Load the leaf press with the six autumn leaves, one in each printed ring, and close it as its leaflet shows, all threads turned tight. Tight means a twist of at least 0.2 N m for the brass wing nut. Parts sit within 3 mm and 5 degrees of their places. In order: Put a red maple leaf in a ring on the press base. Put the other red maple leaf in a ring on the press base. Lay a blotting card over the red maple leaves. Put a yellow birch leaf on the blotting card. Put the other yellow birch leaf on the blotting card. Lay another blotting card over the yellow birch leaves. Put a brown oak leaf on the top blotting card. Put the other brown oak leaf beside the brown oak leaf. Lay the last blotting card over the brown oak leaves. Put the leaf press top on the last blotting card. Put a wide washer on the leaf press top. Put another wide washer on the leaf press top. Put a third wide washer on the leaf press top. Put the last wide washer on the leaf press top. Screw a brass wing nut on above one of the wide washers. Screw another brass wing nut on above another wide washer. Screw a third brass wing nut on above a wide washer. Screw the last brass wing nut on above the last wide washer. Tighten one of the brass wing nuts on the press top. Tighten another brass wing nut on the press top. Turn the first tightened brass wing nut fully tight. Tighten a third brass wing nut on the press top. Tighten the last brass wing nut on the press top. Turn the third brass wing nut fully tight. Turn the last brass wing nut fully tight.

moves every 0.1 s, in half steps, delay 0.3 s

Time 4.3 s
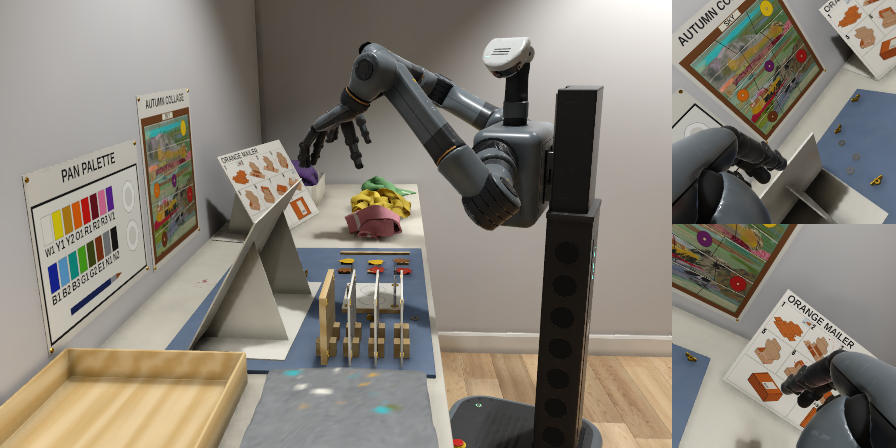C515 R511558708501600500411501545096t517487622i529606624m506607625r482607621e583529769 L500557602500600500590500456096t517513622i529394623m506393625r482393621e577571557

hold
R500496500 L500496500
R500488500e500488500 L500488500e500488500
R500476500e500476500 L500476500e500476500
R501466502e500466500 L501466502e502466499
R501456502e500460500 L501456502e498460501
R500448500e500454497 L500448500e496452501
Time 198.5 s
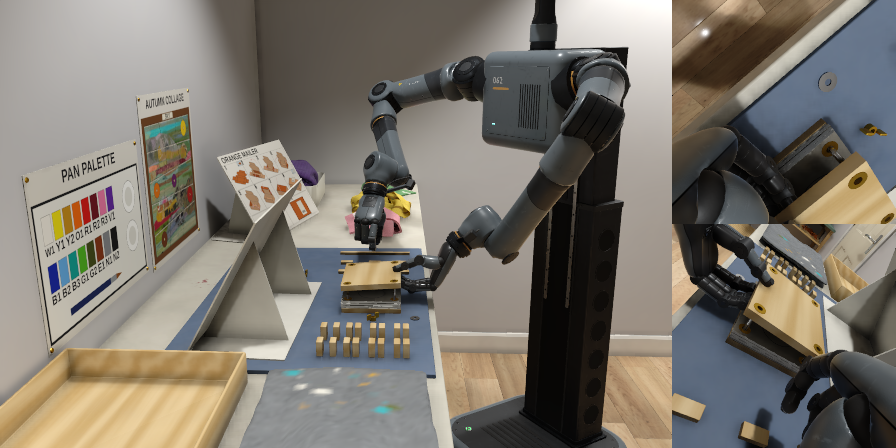C515 R525621648500600500465500407026t518517608i527576609m506544575r487540567e541533752 L537620595400504509496400504006t517464623i524442625m506443625r487443620e620532547

L498498501500500497500
L501500502500500497500
L500500500500500497500
L500500500500500497500
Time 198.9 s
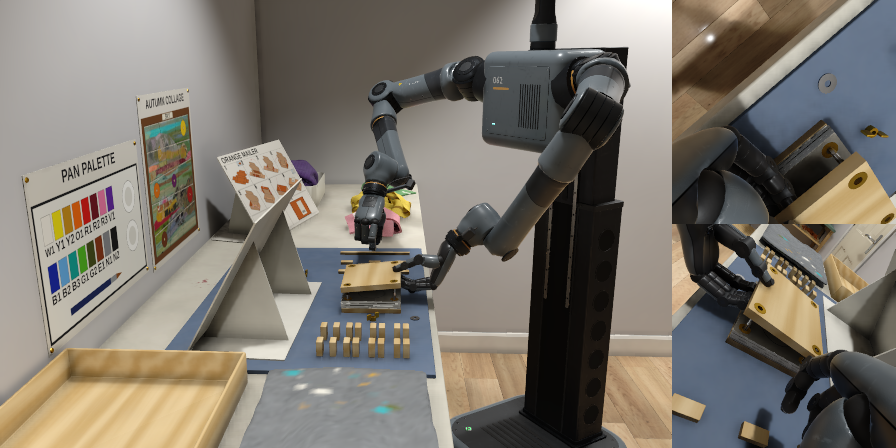C515 R525622648500600500465500407026t518517608i527576609m506544575r487540567e541533752 L537620595401507509494400505006t517464623i524442625m506443625r487443620e619530547

L500498500499500496500
hold
hold
hold
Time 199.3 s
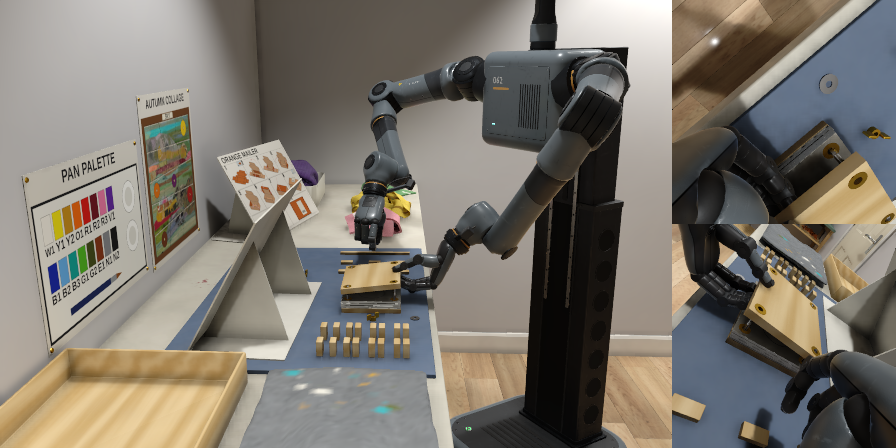C515 R525621648500600500465500407026t518517608i527576609m506544575r487540567e541533752 L536621595401509509491400505006t517464623i524442625m506443625r487443620e618530547

Lt502481493i499511496m500506497r500501500
Lt500499500i500501500m500501500r500501500
Lt500501500i500499500m500499500r500499500
Lt500501500i500498500m500498500r500498500
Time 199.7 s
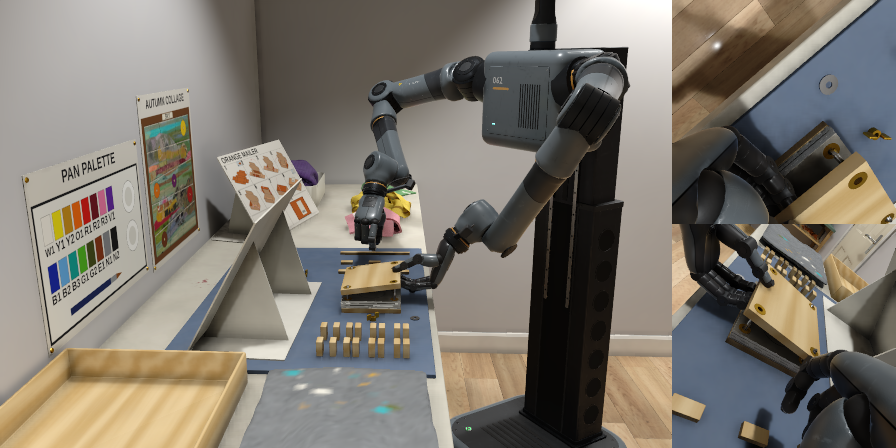C515 R525621648500600500465500407026t518517608i527576609m506544575r487540567e541533752 L537621595401511509490401505006t517465623i524442625m506443625r487443620e618529547

Lt500501499i500498499m500498499r500497500
Lt500502500i500498500m500497500r500497500
Lt500505500i501495500m500493500r500495500
L500502500t500504500m500492500r500495500
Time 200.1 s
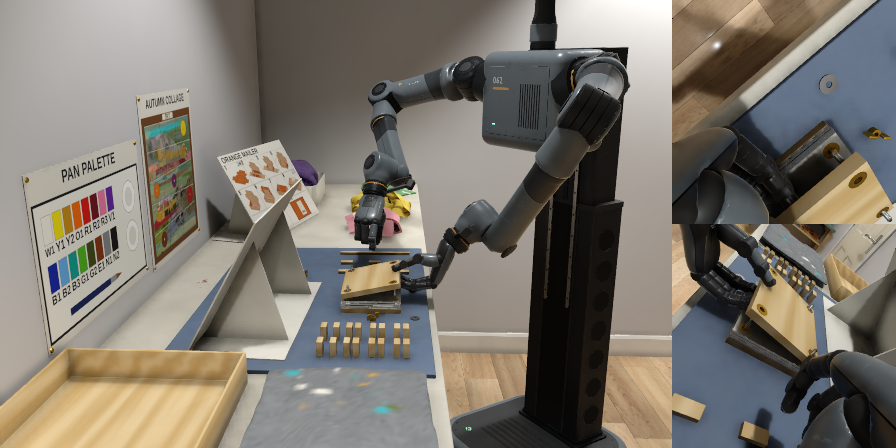C515 R525621648500600500465500407026t518517608i527576609m506544575r487540567e541533752 L536620595401510509490401505010t517467624i525440625m506441625r486442620e618529547

Li500497500m500492500
Lm500492501
Lm500491502
Lm500491503
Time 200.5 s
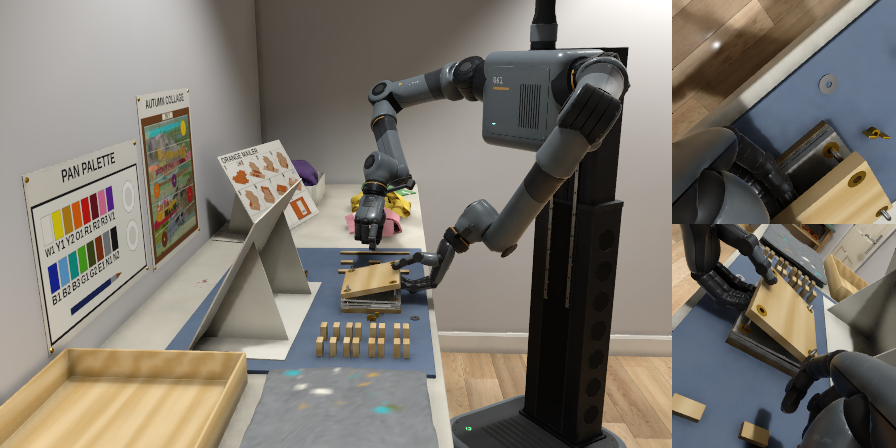C515 R525621648500600500465500407026t518517608i527576609m506544575r487540567e541533752 L536620595401510509490401505017t517471623i525436625m506439623r486437621e618529547

L500504500499500493500m500490503
L498502501499500483500m500490503
L496500501496500474500m500489503
L496500501497500469500e465450514
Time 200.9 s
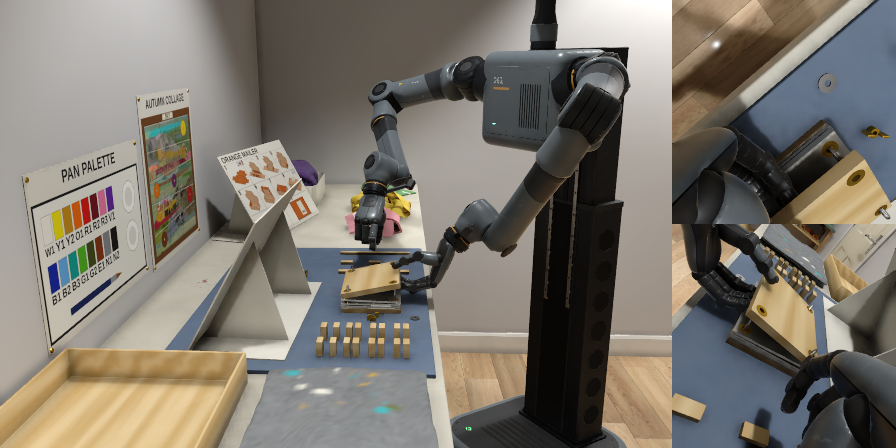C515 R525621648500600500465500407026t518517608i527576609m506544575r487540567e541533752 L536620595401511509490401505019t517472623i525435625m506438623r486435621e618529547

L494500502497500466500e463450518
L496500501497500466500e461448522
L497500500495500470500i500501500m500493502e463452524
L500500503496500474500m500498501e470466523
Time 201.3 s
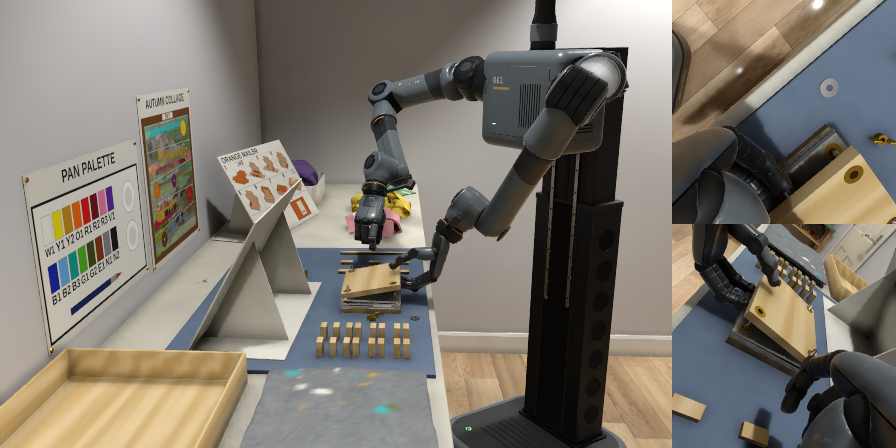C515 R525621648500600500465500407026t518517608i527576609m506544575r487540567e541533752 L536620595406533509468406507021t517472623i525434625m506433625r486435621e611518550

L504502502497500479500m500500501
L508500501499500480500m500502500e478472521
L510500499499500483500m500503500
L513504500499500483500m500505499e482480518
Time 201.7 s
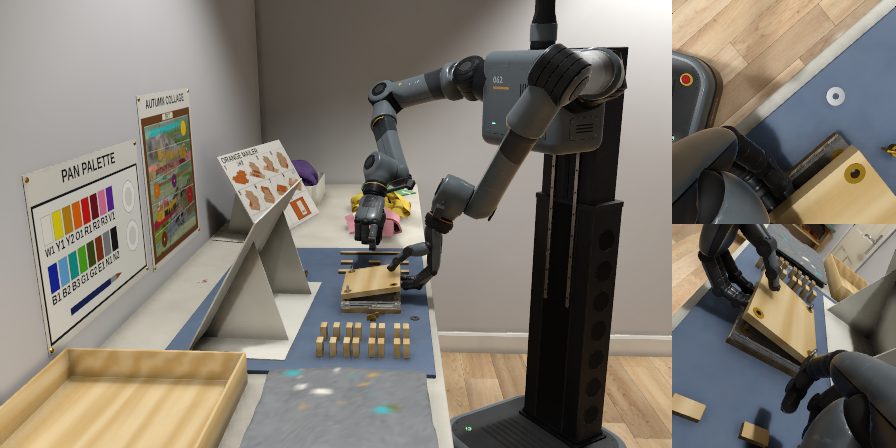C515 R525622648500600500464500407026t518517608i527576609m506544575r487540567e541534752 L536621595414550508450414509023t517472623i525435625m506429626r486435621e604509555

L512512498498500486500m500504499e488496510
L507522499m500503499e497524500
L512512498e514526485
L520484496e533506471
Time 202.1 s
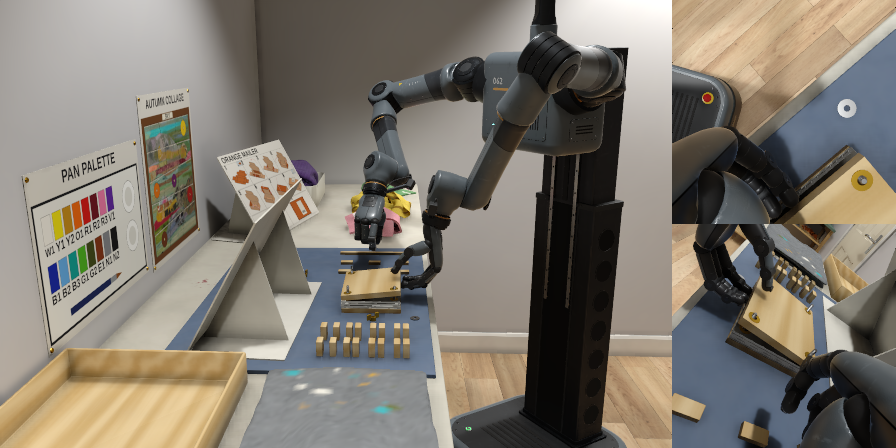C515 R525621648500600500465500407026t518517608i527576609m506544575r487540567e541533752 L539622595421560508440420510021t517472623i525435625m506433626r486435621e601506558

L526452496500498500500e542480469
L523426496501496502500
L515428493506488510500
L504452486515476521500
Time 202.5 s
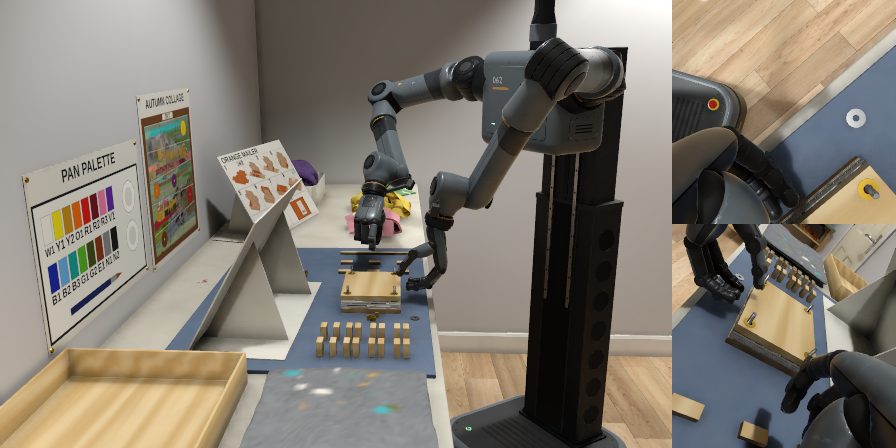C515 R525621648500600500465500407026t518517608i527576609m506544575r487540567e541533752 L543620594421561507440421510020t517472623i525435625m506435625r486435621e607507553

L497474481521466527500
L493484480523462530500
L493488480524462532500
L493488482524462532500
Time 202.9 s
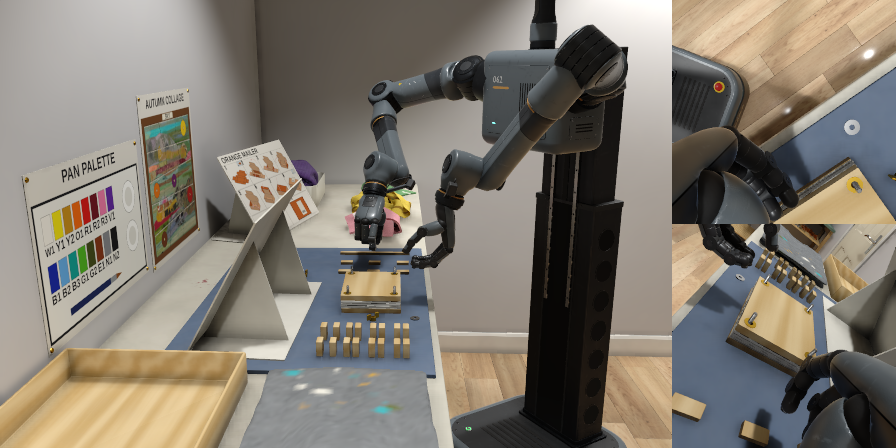C515 R525622648500600500465500407026t518517608i527576609m506544575r487540567e541533752 L544608592414550499450414493020t517472623i525435625m506435625r486435621e619506546

L493486482523462533500
L492486481523462533500
L490488479524462532500
L490490479526462528500
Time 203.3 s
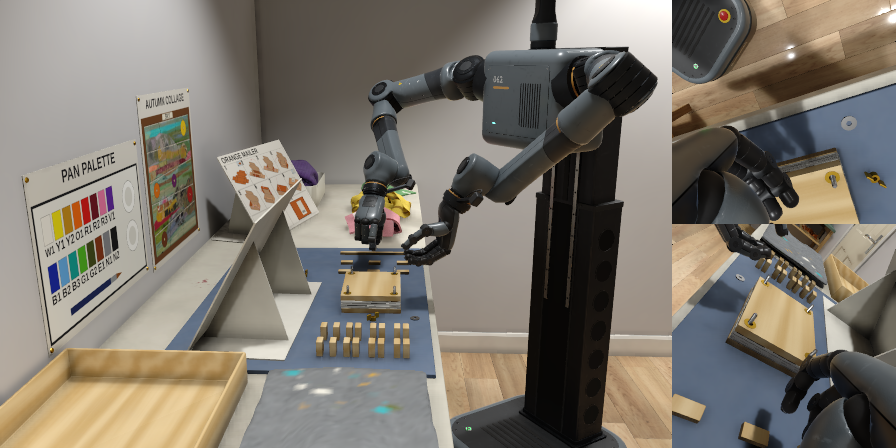C515 R525621648500600500465500407026t518517608i527576609m506544575r487540567e541533752 L542604587407531480476409467020t517472623i525435625m506435625r486435621e633518541

L489490475528460518500
L487492472533460508500
L486494468537462500500
L484496463537464494500
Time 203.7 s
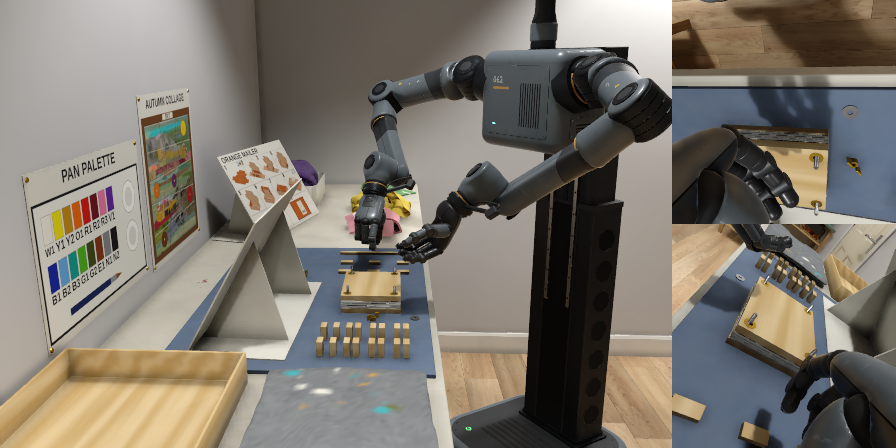C515 R525621648500600500465500407026t518517608i527576609m506544575r487540567e541533752 L540602583410520461503414449020t517472623i525435625m506435625r486435621e639527541

L483496462539464490500
L483498462539464490500
L483496459538464489500
L483496459539464487500
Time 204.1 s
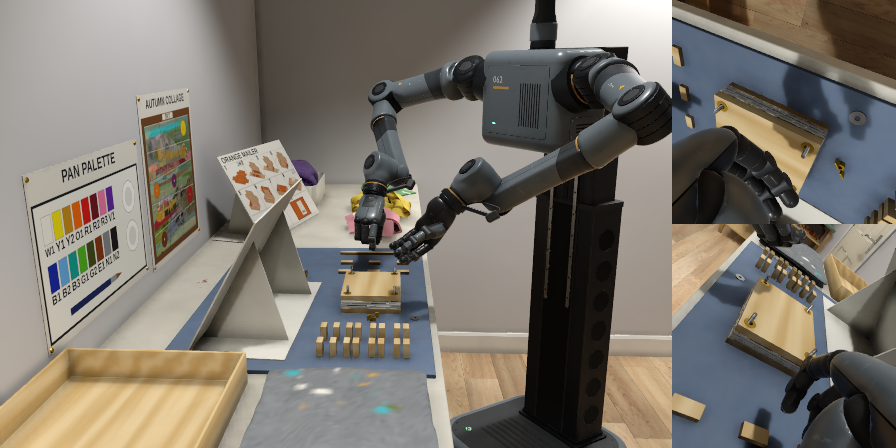C515 R525621648500600500465500407026t518517608i527576609m506544575r487540567e541533752 L537601574427537443521433429020t517472623i525435625m506435625r486435621e641528541

L483496459541464489500
L483498459539466490500
L485498458539466490500
L485498458538464489500
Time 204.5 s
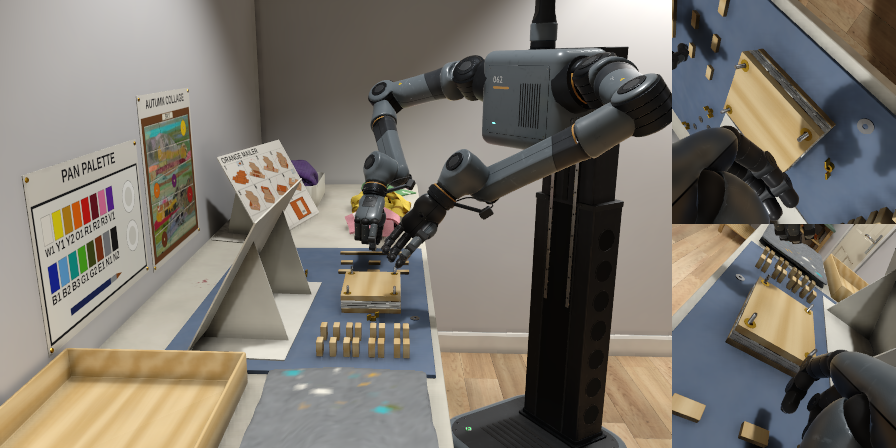C515 R525621648500600500465500407026t518517608i527576609m506544575r487540567e541533752 L534601565447560440537453420020t517472623i525435625m506435625r486435621e640524540

L485498458539464487500e483474501
L483498459541464489500e479474503
L482498457539464490500
L484498456539466490500
